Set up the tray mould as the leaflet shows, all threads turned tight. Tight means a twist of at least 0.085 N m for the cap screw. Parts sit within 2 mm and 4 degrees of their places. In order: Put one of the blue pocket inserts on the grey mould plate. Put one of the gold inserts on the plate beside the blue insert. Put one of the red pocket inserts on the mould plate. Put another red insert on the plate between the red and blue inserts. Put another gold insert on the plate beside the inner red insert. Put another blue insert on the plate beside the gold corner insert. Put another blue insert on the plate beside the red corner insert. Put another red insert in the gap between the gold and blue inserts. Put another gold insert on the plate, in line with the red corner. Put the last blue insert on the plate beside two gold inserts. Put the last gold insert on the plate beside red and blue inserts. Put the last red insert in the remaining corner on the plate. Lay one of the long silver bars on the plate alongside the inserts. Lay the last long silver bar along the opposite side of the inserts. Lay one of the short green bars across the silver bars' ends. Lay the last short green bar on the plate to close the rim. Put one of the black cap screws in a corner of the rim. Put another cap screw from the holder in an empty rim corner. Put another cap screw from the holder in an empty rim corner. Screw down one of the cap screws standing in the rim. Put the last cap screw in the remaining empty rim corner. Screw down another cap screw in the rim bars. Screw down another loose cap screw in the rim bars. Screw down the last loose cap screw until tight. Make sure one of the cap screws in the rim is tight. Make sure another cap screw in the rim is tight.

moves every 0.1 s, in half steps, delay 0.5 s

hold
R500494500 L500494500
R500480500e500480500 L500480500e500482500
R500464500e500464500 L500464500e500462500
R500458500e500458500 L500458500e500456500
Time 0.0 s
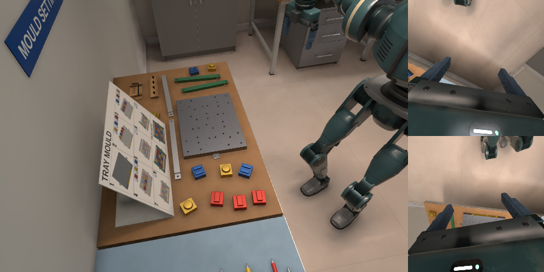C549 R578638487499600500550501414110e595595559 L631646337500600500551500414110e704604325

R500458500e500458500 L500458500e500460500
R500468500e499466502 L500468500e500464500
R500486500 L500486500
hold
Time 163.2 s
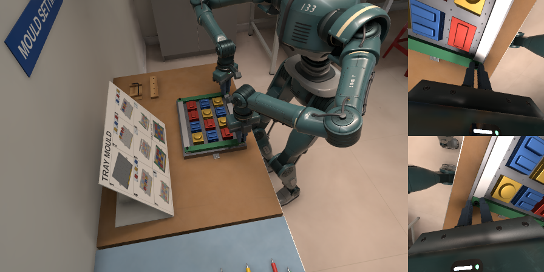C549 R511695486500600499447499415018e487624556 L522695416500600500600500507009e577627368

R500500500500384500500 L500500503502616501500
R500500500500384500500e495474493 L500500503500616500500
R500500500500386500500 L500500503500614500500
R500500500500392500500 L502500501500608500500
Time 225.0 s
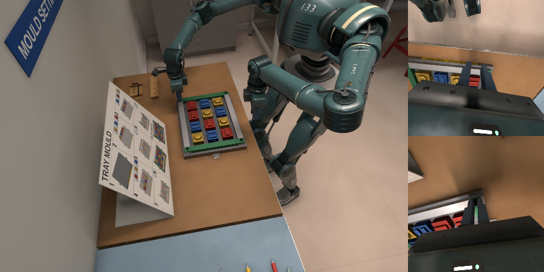C549 R460695477499600499495501600009e488633547 L534679431500600499506499400022e573613368

R499500502500500500500
hold
R499498502
R503482502502490501500
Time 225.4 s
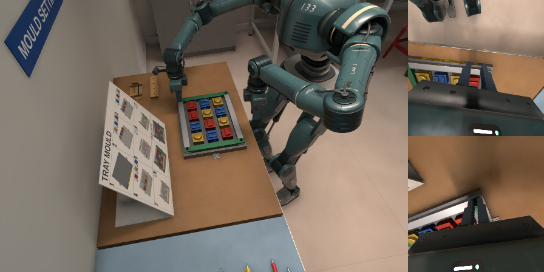C549 R460695477499600499499501600010e488633547 L534679431500600499506499400022e573613368

R510466503502476501500
R527468504500450500500
R545480508500424500500
R554488510500410500500
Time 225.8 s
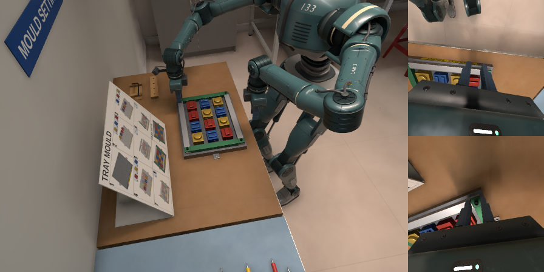C549 R460695477499600499500501600022e488633547 L534679431500600499506499400022e573613368

R557494509501408498500
R557498509501408498500
R558500511500408500500
R558500511498410499500
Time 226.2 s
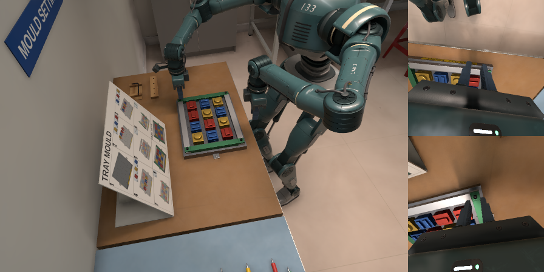C549 R466689478498600499463500593022e487630551 L534679431500600499506499400022e573613368

R557502509501410498500
R555502508501410498500
R557500509500410500500
R557500512500410500500e499490507
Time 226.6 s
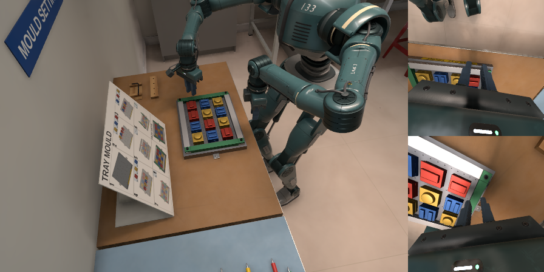C549 R477688480499600499416499555022e488629556 L534679431500600499506499400022e573613368

R555502511501410498500e498488503
R555504508501410498500
R555506508500410500500
R554510510500410500500
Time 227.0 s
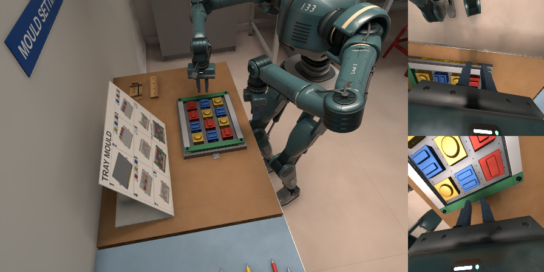C549 R491688482499600499402499479022e488628558 L534679431500600499506499400022e573613368

R551516510501414498500
R535522505501440498500
R514528501498470499500
R504520501498488499500
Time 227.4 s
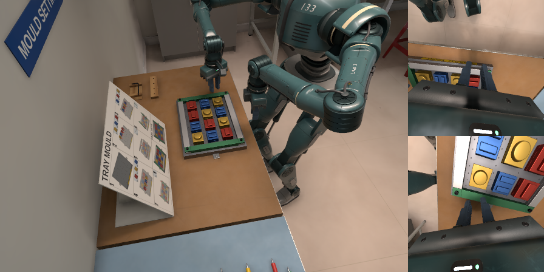C549 R504689485499600499439499421022e488626558 L534679431500600499506499400022e573613368

R502510501
R500504500
hold
hold
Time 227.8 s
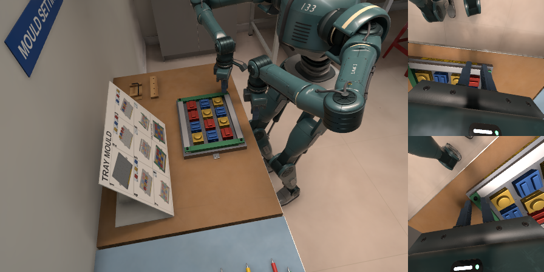C549 R511693486500600499480499402022e488628557 L534679431500600499506499400022e573613368

hold
hold
R498500499500500500478
R497500498
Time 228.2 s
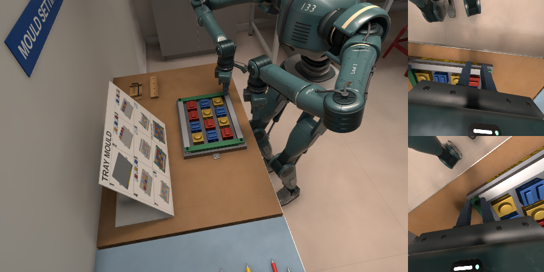C549 R512695486500600499483499402022e488629557 L534679431500600499506499400022e573613368

hold
R498500499502502501500
R498500499502508501500
R498500499500514500500
R500500500500520500500
R500500500500524500500
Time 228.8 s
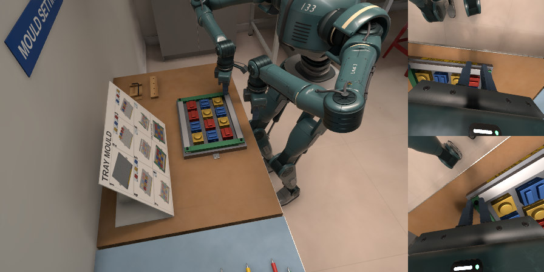C549 R511695486500600499482499402009e488629557 L534679431500600499506499400022e573613368

R500500500500528500500
R500500500500530500500
R500500500500534500500
R498500499499536502500
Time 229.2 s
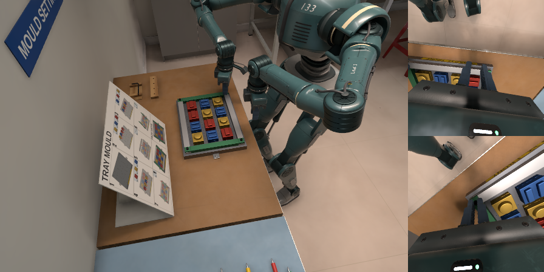C549 R511695486500600499475499403009e488629557 L534679431500600499506499400022e573613368

R498500499499538502500
R500500497500540500500
R500500497500542500500e500502500
R498500499500542500500
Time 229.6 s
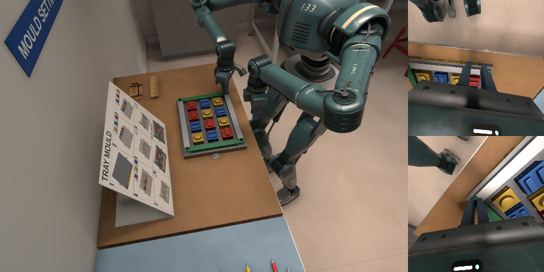C549 R511695486500600499455500411009e489631558 L534679431500600499506499400022e573613368

R498500499499544502500
R498500499499546502500
R498500499500548500500
R498500499500548500500
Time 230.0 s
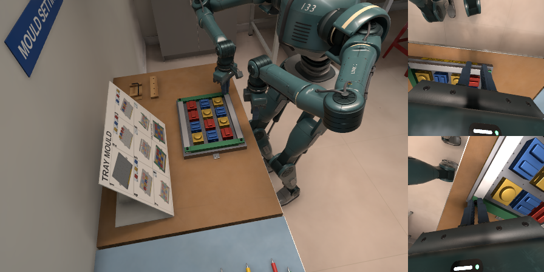C549 R511695486500600500431500428009e489632558 L534679431500600499506499400022e573613368

R498500499499550502500
R498500499499548502500
R497500498500530500500
hold
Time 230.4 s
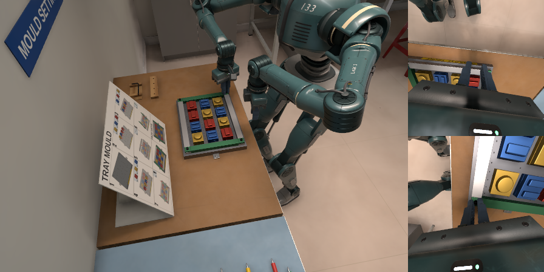C549 R511695486500600499408500460009e490634558 L534679431500600499506499400022e573613368

hold
R497500500499508502500
R497500500499514502500
R497500500500520500500
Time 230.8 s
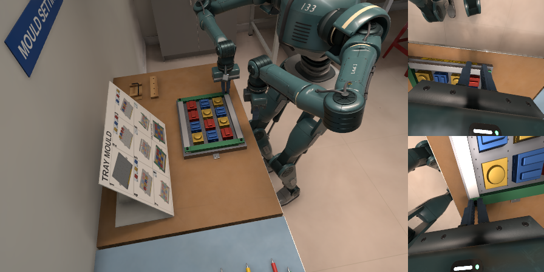C549 R511695486500600499400500490008e491636559 L534679431500600499506499400022e573613368

R496500499502522501500
R496500499502520501500
R500500500500496500500
hold
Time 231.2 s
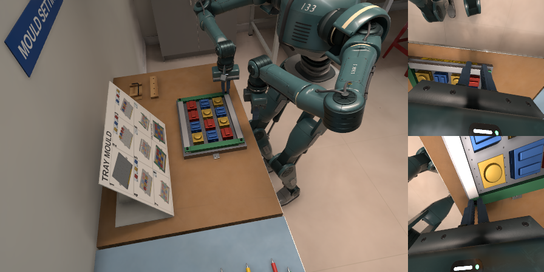C549 R511695486500600499400500496008e491636559 L534679431500600499506499400022e573613368

hold
hold
hold
R497500500500540500500
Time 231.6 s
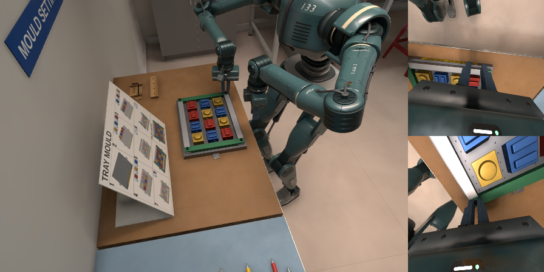C549 R511695486501600499400501508009e491637559 L535679431500600499506499400022e573613368

R497500500499582502500
R497502500499596502500
R497502500500596500500
R497502500502598501500
R497502500502598501500
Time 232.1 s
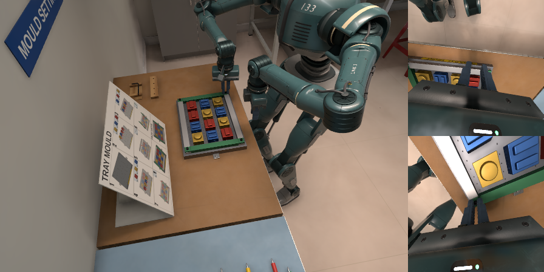C549 R511695486500600499400501507009e491638559 L534679431500600499506499400022e573613368

R498500503501598498500
R499500502501596498500
R499500502502596501500e510518500
R499500502502594501500
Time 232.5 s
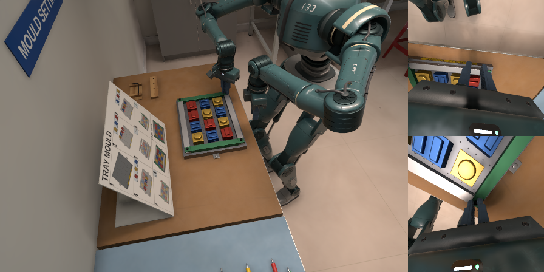C549 R511695486500600498430502571009e494643560 L535679431500600499506499400022e573613368

R499502502500580500500
R500502500500562500500
R502502501500550500500
R501500498500540500500
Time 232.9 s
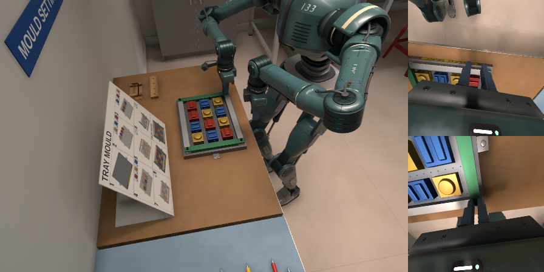C549 R511695486500600498496502600009e496647560 L534679431500600499506499400022e573613368

R501500498501524498500
hold
hold
R501500498499500502513
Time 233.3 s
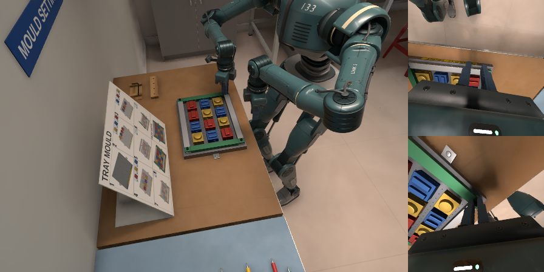C549 R511695486499600498549502587009e499651561 L534679431500600499506499400022e573613368

hold
R500502500
hold
R499498502 L500500497
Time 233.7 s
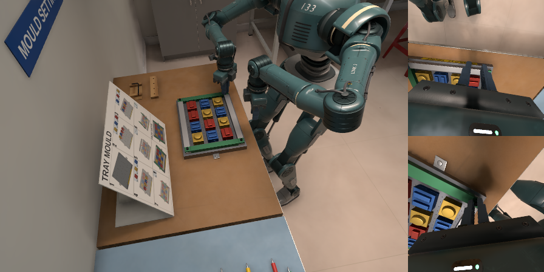C549 R511695486500600499562501579009e499652560 L534679431500600499506499400022e573613368

R498482503501500498500 L499500479500494500500
R491464505 L500500459500488500500
R473456514 L499500438500482500500
R452458525 L497500421500478500500
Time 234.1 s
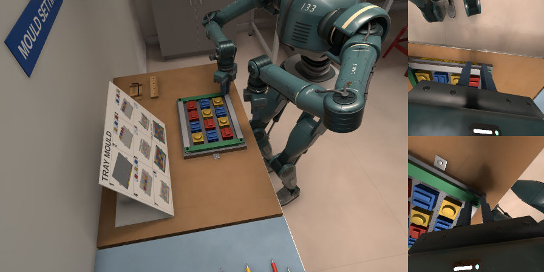C549 R511695486499600498562502579022e499652560 L534679431500600499506499400022e573613368

R434464534 L494500408500476500500
R425466540 L495500401500474500500
R431472535 L496500412500476500500
R441478529 L497502426500480500500
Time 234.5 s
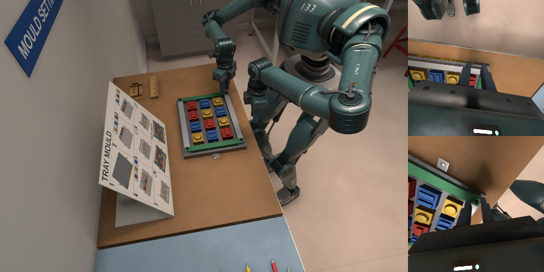C549 R509690487500600499562501579022e497649561 L534679425500600500512499401022e581613365

R453484524 L499502440500484500500
R465488518499500502500 L499500456497488500500
R483494509 L499500476497492500500
hold
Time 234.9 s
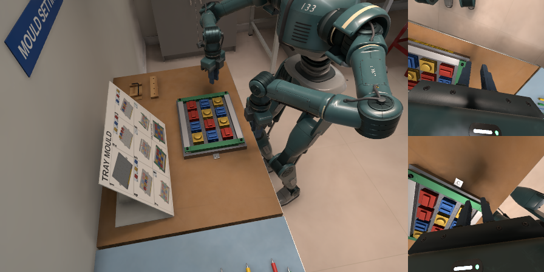C549 R495682494500600499562501579022e496641570 L533679405500600500530500405022e595612361

L500500500500500500500
R500500500
hold
hold
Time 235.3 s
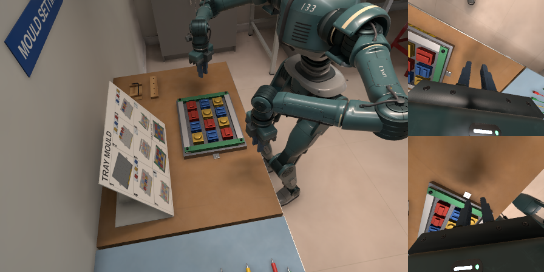C549 R485679499499600498561502579022e497638573 L533679393500600500541500409022e599612360

hold
hold
hold
hold
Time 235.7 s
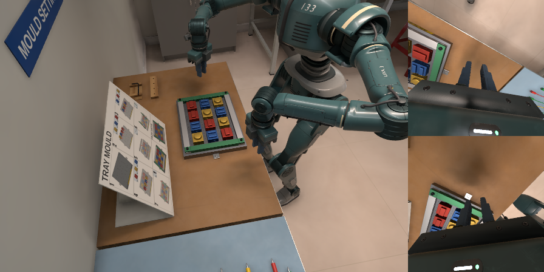C549 R485679499499600499561502579022e497638573 L533679393500600500541500409022e599612360

hold
hold
hold
hold
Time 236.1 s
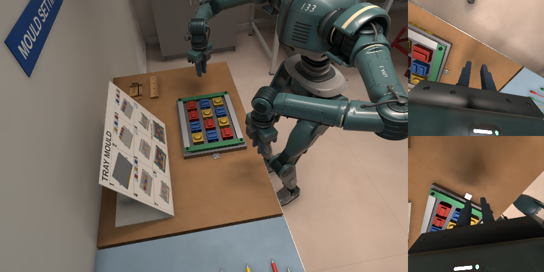C549 R485679499499600499561502579022e497638573 L533679393500600500541500409022e599612360

done
